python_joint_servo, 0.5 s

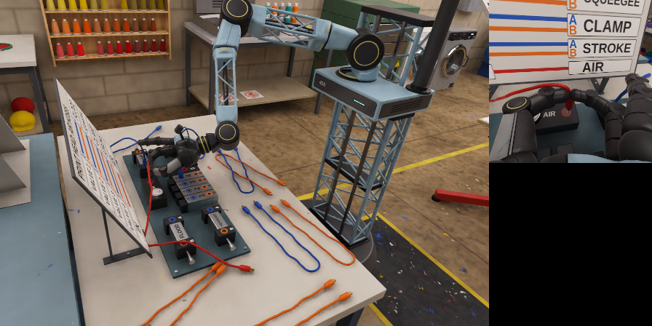R joints 34 78 49 107 8 -71 39, 924 -6 114, 93 -20 -31, -21 -98 1, 0, tips 0 -14 158, 30 104 172, 0 9 161, -30 124 157. Torso joints 640. Base. Camera 1156 931 746, -46 -71 -54, -87 49 8
arm.servo_j([0.595, 1.365, 0.859, 1.861, 0.139, -1.238, 0.684])
arm.gripper.move(0.000)
arm.move_thumb(0.000, -0.014, 0.158)
arm.move_index(0.030, 0.104, 0.172)
arm.move_middle(0.000, 0.009, 0.161)
arm.move_ring(-0.030, 0.124, 0.157)
torso.move(0.640)
base.move(0.000, 0.000, 0.000)

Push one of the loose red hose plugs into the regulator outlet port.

arm.servo_j([0.577, 1.390, 0.851, 1.834, 0.129, -1.246, 0.690])
arm.move_thumb(0.000, -0.010, 0.156)
arm.move_index(0.030, 0.103, 0.172)
arm.move_middle(0.000, 0.002, 0.157)
arm.move_ring(-0.030, 0.123, 0.158)
